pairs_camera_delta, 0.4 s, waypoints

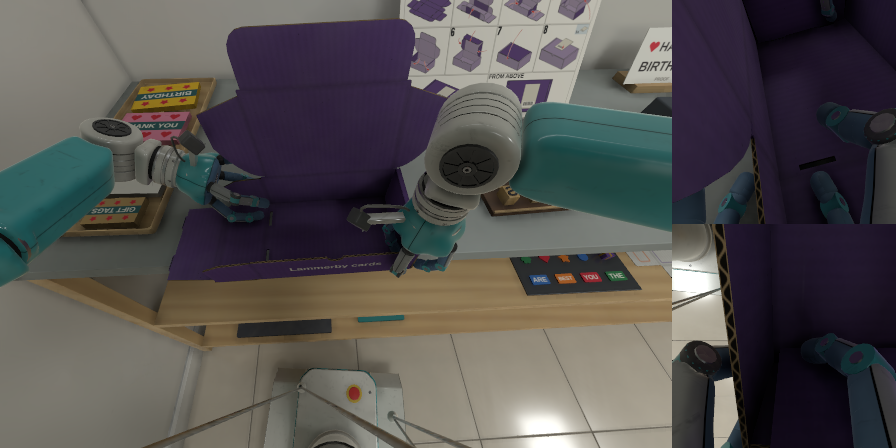R 113 50 397, -1 56 83, 66 -62 42, 22, tips 0 -24 123, 25 0 124, 0 12 123, -13 0 122. L -125 -50 448, 91 26 33, 20 42 -88, 62, tips 0 38 123, 38 0 123, 0 -38 123, -37 0 124. Base. Head 3 56. Camera 1184, 0 -57 -82

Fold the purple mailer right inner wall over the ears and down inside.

R: position x=+2 y=-3 z=-2 rotation rx=-0.1 ry=+0.3 rz=-0.1 grip=-22 thumb thumb_x=+0 thumb_y=+27 thumb_z=-17 index index_x=-43 index_y=+0 index_z=-31 middle middle_x=+0 middle_y=-35 middle_z=-31 ring ring_x=+34 ring_y=+0 ring_z=-30 | L: position x=-2 y=+7 z=+6 rotation rx=+0.5 ry=+0.1 rz=+0.1 grip=+1 thumb thumb_x=+0 thumb_y=+1 thumb_z=+0 index index_x=-3 index_y=+0 index_z=+0 middle middle_x=+0 middle_y=+0 middle_z=+0 ring ring_x=-21 ring_y=+0 ring_z=-1 | base forward=+0 left=+0 turn_left=+0.0
